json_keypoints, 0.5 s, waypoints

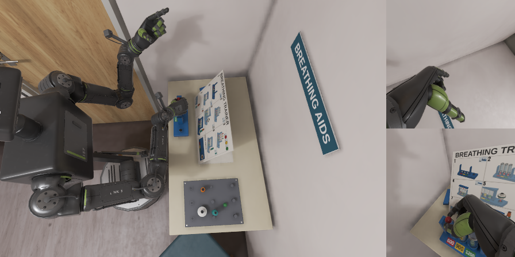R 504 217 934, -2 72 -69, 100 2 0, 7, tips 15 31 124, 16 62 126, 6 44 66, -10 42 59, -22 41 53. L 487 267 1367, 52 -64 57, -63 -74 -25, 72, tips 15 12 123, 15 -106 124, 6 -43 75, -10 -40 66, -21 -39 60. Base. Camera 497 -324 1862, 5 36 -93, 98 -21 -3
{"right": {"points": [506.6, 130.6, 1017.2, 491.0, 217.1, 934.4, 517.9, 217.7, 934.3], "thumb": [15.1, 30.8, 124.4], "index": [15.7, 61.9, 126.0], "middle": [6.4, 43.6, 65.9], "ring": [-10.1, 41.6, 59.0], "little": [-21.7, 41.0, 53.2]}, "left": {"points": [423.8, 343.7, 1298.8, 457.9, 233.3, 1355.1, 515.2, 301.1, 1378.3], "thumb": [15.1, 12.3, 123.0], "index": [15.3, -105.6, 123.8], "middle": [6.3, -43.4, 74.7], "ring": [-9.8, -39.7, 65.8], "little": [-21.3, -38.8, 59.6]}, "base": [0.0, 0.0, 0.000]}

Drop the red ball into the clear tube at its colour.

{"right": {"points": [507.1, 128.6, 1015.8, 495.0, 215.1, 932.9, 515.0, 215.5, 932.9], "thumb": [15.4, 36.0, 123.3], "index": [15.5, 56.1, 123.9], "middle": [6.4, 43.7, 66.2], "ring": [-10.2, 41.5, 59.1], "little": [-21.3, 41.0, 53.2]}, "left": {"points": [423.7, 343.8, 1298.9, 457.9, 233.5, 1355.1, 515.1, 301.1, 1378.3], "thumb": [15.0, 12.0, 123.1], "index": [15.6, -105.7, 124.2], "middle": [6.3, -43.1, 74.8], "ring": [-9.9, -39.8, 65.7], "little": [-20.6, -38.6, 59.5]}, "base": [0.1, 0.2, 0.000]}
